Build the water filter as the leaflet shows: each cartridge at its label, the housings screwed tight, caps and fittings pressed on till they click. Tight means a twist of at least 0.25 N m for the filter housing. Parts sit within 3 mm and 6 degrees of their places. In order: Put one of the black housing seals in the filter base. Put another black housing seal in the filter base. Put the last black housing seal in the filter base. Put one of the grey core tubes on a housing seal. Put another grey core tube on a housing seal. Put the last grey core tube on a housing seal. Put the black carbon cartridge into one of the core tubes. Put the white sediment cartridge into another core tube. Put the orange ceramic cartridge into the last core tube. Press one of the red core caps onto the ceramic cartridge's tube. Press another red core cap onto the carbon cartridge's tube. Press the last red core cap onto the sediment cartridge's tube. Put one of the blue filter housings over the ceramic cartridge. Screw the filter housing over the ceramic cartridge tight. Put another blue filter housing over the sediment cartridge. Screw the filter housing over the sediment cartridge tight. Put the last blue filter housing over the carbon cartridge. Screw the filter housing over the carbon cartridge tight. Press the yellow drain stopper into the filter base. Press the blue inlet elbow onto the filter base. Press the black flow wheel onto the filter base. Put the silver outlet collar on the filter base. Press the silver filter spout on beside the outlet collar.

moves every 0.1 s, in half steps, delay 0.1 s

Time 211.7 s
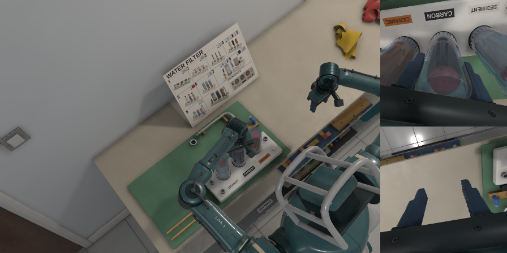C561 R582834445501600500422501438054e651802426 L502856410500600500403500477058e461794347

L502502500500608498500
L502502500500608498500e496510498
L502502500500608498500
L502502500498608498500
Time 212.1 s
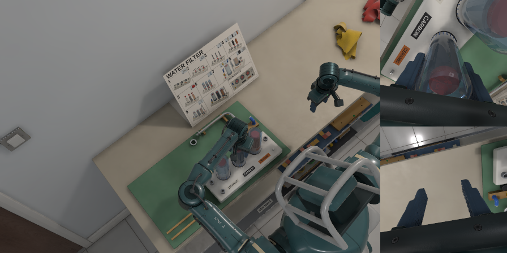C561 R582834445501600500422501438054e651802426 L502856410500600501414500551058e461796347

L502502500498608498500e500510502
L502502500498608498500
L502502500498608498500
L502502500498608498500e498508498
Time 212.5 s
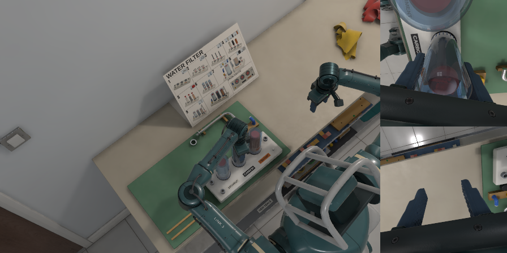C561 R582834445501600500422501438054e651802426 L502856410500600501475499597058e461798347

L502502498498608500500
L502502500498608500500
L502502500498608500500
L502502500498608500500e500506500
